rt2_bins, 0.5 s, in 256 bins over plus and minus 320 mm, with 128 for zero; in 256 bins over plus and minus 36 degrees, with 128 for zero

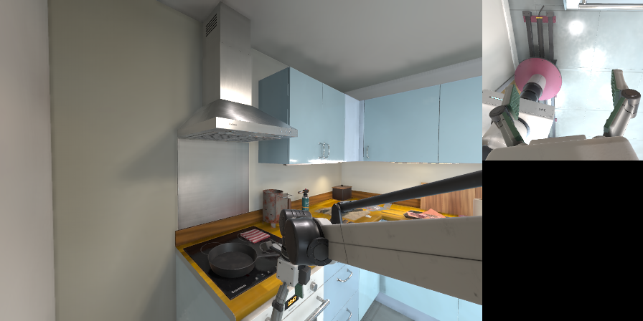R 465 -154 138, 5 6 -100, 43 -90 -3, 126. Base. Camera 63 164 569, 92 -40 -2, -40 -92 0

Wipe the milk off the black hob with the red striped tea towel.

0 128 128 128 128 128 128 0 182 142 118
